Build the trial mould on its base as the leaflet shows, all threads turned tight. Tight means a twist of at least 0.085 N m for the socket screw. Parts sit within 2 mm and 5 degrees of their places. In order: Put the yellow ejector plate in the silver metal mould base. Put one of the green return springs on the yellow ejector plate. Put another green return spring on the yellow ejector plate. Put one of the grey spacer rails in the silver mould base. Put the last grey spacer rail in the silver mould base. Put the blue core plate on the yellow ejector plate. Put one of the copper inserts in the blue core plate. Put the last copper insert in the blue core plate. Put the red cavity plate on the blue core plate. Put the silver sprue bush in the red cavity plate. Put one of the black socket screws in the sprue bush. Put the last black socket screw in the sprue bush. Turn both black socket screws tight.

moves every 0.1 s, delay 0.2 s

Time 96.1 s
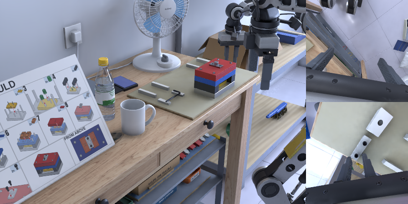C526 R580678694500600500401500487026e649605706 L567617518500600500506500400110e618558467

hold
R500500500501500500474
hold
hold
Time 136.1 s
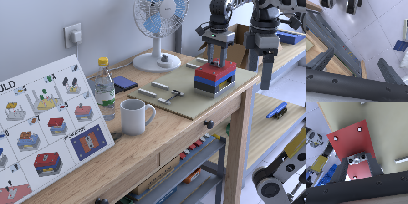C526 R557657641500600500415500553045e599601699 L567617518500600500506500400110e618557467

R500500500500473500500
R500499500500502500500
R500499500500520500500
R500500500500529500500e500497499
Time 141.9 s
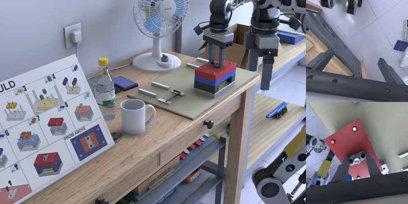C526 R557657641500600500450500587039e599601699 L567617518500600500506500400110e618558467

R500500500500490501500
R500500500500465501500
R500500500500451500500
R500500500500445500500
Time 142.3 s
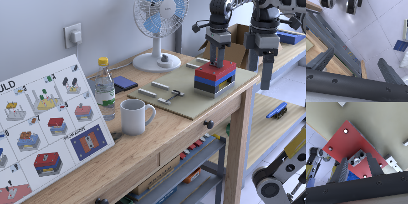C526 R557657641500600500453500588046e600601699 L567617518500600500506500400110e618558467

R500500500500442500500e500499500
R500500500500445500500
R500500500500466500500
R500500500500488500500
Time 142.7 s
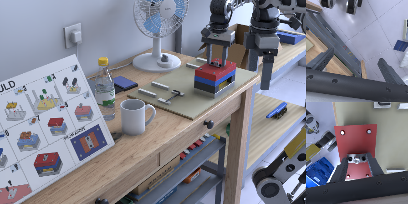C526 R557657641500600500403500526046e599601699 L567617518500600500506500400110e618557467

hold
hold
R500500500500507500500
R500500500500514500500
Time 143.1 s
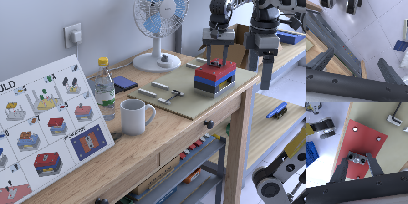C526 R557657641500600500400500506046e599601699 L567617518500600500506500400110e618557467

R500500500500523500500
R500500500500531500500
R500500500500536500500
R500500500500539500500e500496499
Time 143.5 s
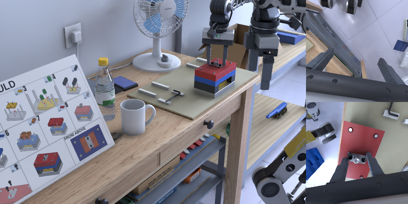C526 R557657641500600500405500531046e599602699 L567617518500600500506500400110e618557467

R500500500500541500500
R500499500500541500500
R501499500500541499500
R500500500500540500500
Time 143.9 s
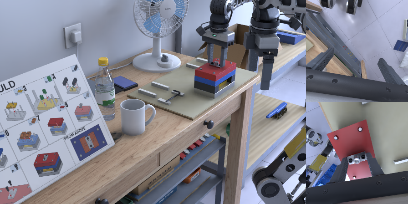C526 R557657641500600500439500579046e599601699 L567617518500600500506500400110e618558467

R496500501500536500500
R493500504500530500500
R490500506500519500500
R489500506500509500481
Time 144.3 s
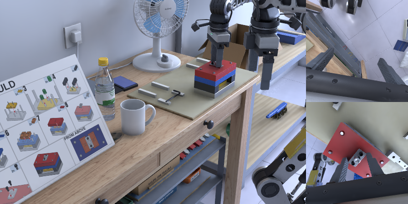C526 R556656641500600500490500600046e599601699 L567617518500600500506500400110e618558467

R492500504
hold
hold
R500500500500500500473
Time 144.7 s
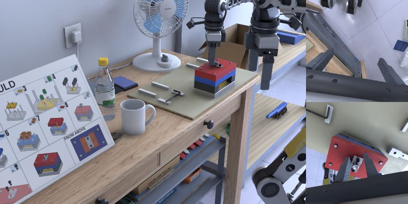C526 R552657643500600500503500600027e598601699 L567617518500600500506500400110e618558467

hold
hold
hold
R500500500500501500500
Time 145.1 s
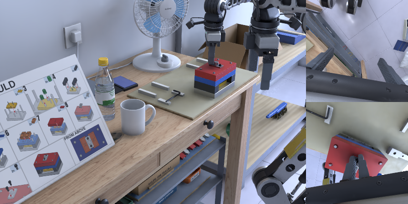C526 R552656643500600500503500600008e598601699 L567617518500600500506500400110e618558467

R500500500500510500500
R500500501500521500500
R501500502500533500500e503496501
R501500502500543500500
R502500502500548500500
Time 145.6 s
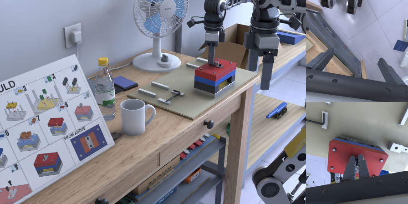C526 R552657644500600500532500595009e599601699 L567617518500600500506500400110e618558467

R502500502500548500500
R502500501500543500500
R501500501500536500500
R501500501500526500500
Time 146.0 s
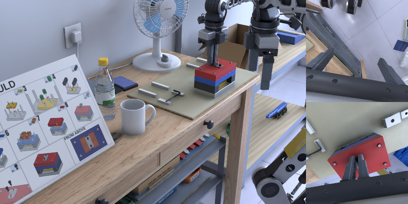C526 R553656644500600500585500553008e600601700 L567617518500600500506500400110e618558467

R501500501500515500510
R500500500500497500507
R499500500500480500500
R498500499500462500500e497498498
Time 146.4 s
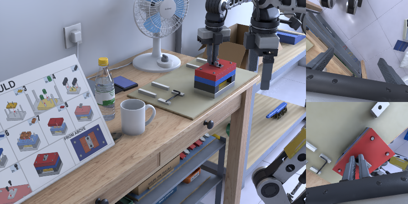C526 R553656645500600500594500535015e600601700 L567617518500600500506500400110e618558467

R498500498500449500500
R498500497500444500500
R499500497500445500500
R499500498500456500500
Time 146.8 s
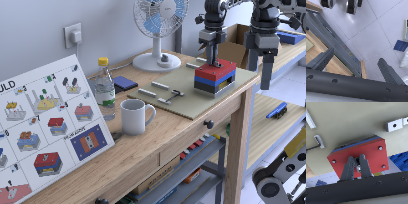C526 R553657644500600500551500586015e599601699 L567617518500600500506500400110e618557467

R500500499500470500485
R500500500500493500500e501495500
R500500501500515500500
R500500502500532500500
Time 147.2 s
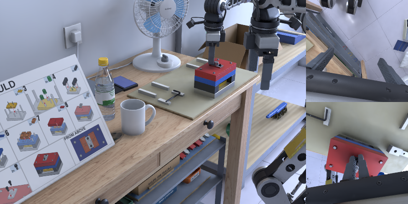C526 R552656643500600500509500600008e598601699 L567617518500600500506500400110e618558467

R501500502500543500500
R501500502500549500500
R502500502500549500500
R502500502500543500500
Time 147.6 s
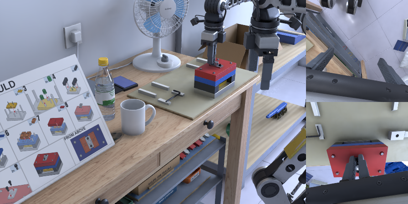C526 R553656644500600500563500578009e599601699 L567617518500600500506500400110e618558467

R502500501500536500500
R501500501500526500500
R501500501500516500500
R501500501500508500500
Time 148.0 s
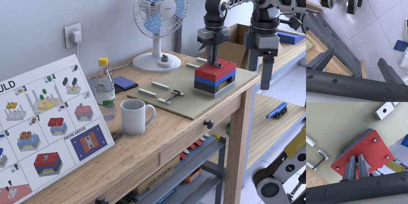C526 R553656645500600500594500535008e600601700 L567617518500600500506500400110e618558467

hold
R500500500
hold
R500500500500500500538
hold
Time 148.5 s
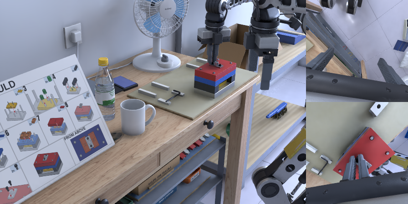C526 R553656645500600500596500528008e600601700 L567617518500600500506500400110e618558467

hold
hold
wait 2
R501500499500494500500
R503500497501487500500
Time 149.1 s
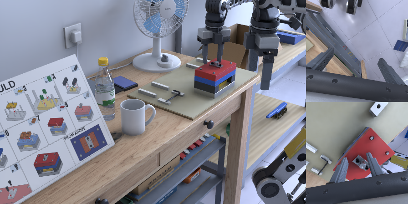C526 R553657645500600500596500528046e600601700 L567617518500600500506500400110e618558467

R505500495501478500500
R506500493500471500500e498498499
R507500492500465499500e499495500
R508500492500462500500
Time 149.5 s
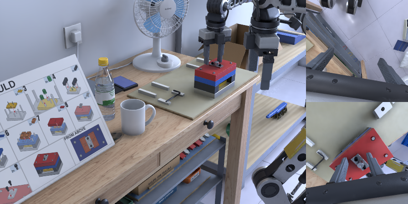C526 R555656643500600500586500551046e600601700 L567617518500600500506500400110e618557467

R509500493500461500500
R509500494500461500500
R509500495500464500500
R507500496500470500500
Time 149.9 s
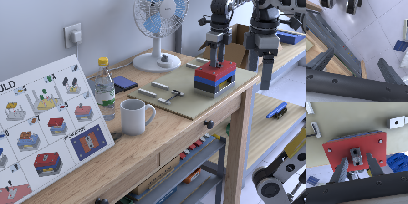C526 R559656640500600500545500589046e599601699 L567617518500600500506500400110e618557467

R505500497500479500500
R504500498500486499481
R502500499500493499500
hold
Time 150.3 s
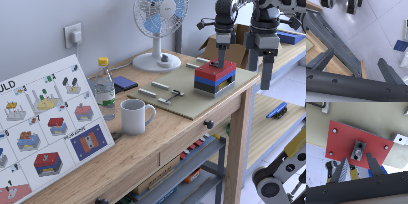C526 R561656638500600500507500600042e600601699 L567617518500600500506500400110e618557467

hold
R500500500500500500473
hold
hold
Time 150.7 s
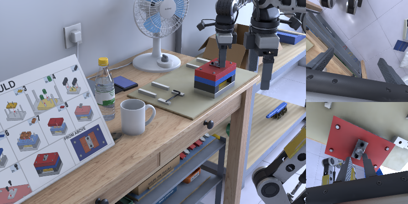C526 R562657638500600500503500600013e600601699 L567617518500600500506500400110e618557467

hold
R500500500500502500500
R500500499500510500500
R500500499500521500500
R500500498500533501500
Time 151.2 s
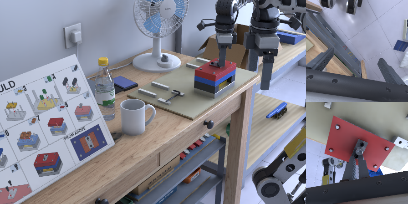C526 R562657638500600500506500600009e599601699 L567617518500600500506500400110e618557467

R499500498500543501500e498497498
R498500498500548500500
R498500499500548500500
R498500499500543500500
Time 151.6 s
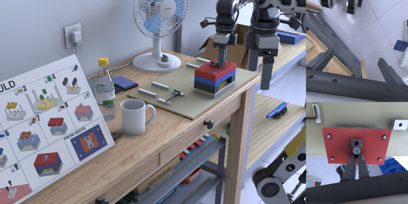C526 R561657637500600500556500583008e599601699 L567617518500600500506500400110e618557467

R499500499500536500500
R499500500500526500500
R499500500500515500510
R501500500500498500506
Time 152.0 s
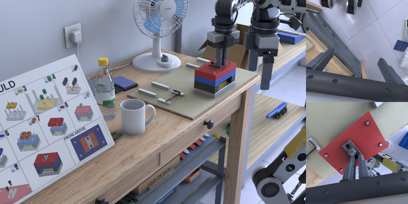C526 R561657637500600500592500538009e598601699 L567617518500600500506500400110e618557467

R501500500500480500500
R502500501500462500500e503498502
R502500502500449500500
R502500503500444500500
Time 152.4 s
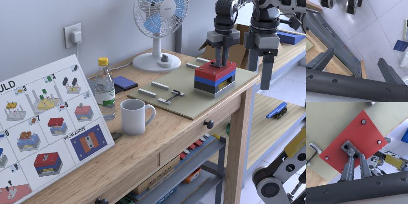C526 R561657637500600500586500550015e598601699 L567617518500600500506500400110e618557467

R501500503500445500500
R501500502500455500500
R501500501500470500485
R500500500500493500500
